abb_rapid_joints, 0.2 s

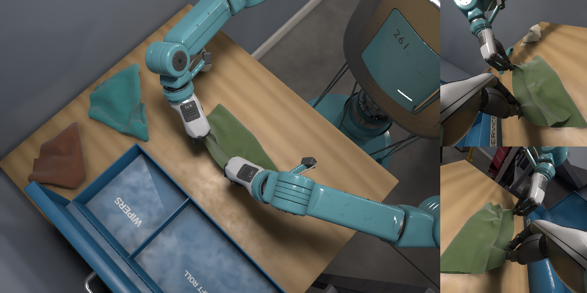R joints 66 25 -45 62 81 -80 -56, 584 -164 924, 0 -1 -100, 20 98 -1, 0, tips 15 42 125, 24 53 126, 4 43 124. L joints 76 14 -74 69 79 -58 -19, 564 -12 924, -1 1 -100, -39 92 1, 0, tips 13 -40 125, 17 -51 125, 4 -44 124. Torso joints 317. Base. Camera 713 105 1773, -17 -24 -96, -82 57 1
T_ROB_R: MoveAbsJ [65.5,25.0,-44.8,62.3,80.6,-80.0,-56.4], vmax, fine, tool0;
T_ROB_R: g_MoveTo 0.0;
T_ROB_R: Set_thumb [15.3,42.4,124.6];
T_ROB_R: Set_index [23.9,52.7,126.4];
T_ROB_R: Set_middle [3.9,43.1,123.6];
T_ROB_L: MoveAbsJ [76.4,14.4,-74.1,69.2,78.9,-57.8,-18.8], vmax, fine, tool0;
T_ROB_L: g_MoveTo 0.0;
T_ROB_L: Set_thumb [12.6,-39.8,125.3];
T_ROB_L: Set_index [17.2,-50.8,125.5];
T_ROB_L: Set_middle [4.0,-44.2,124.1];
Set_torso [317.5];
Set_base [0.0,0.0,0.0];

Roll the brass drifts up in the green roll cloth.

T_ROB_R: MoveAbsJ [65.6,25.2,-44.8,62.9,80.5,-80.2,-55.9], vmax, fine, tool0;
T_ROB_R: Set_thumb [17.6,61.7,116.6];
T_ROB_R: Set_index [19.9,37.3,120.2];
T_ROB_R: Set_middle [4.4,40.4,122.0];
T_ROB_L: MoveAbsJ [76.5,14.7,-74.1,69.7,78.9,-58.0,-18.5], vmax, fine, tool0;
T_ROB_L: g_MoveTo 0.1;
T_ROB_L: Set_thumb [16.6,-62.3,116.6];
T_ROB_L: Set_index [19.3,-36.0,119.9];
T_ROB_L: Set_middle [4.7,-40.2,121.8];
Set_base [-0.1,-0.1,0.0];
